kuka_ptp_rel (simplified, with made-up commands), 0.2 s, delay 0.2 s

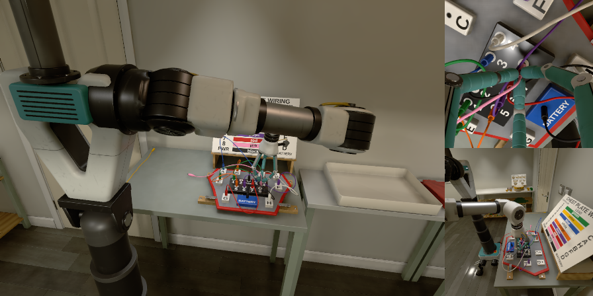R joints 53 75 -74 112 75 -68 -143, 483 -414 946, 8 10 -99, -100 0 -8, 3, tips 0 -7 199, 8 4 201, -6 4 200. Torso joints 521. Base. Camera -415 -365 1549, 88 12 -46, 14 -99 2

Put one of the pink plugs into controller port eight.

PTP_REL {A1 0.86, A2 -2.27, A3 -0.58, A4 -1.03, A5 -1.49, A6 -4.01, A7 1.38}
GRIP(0.1)
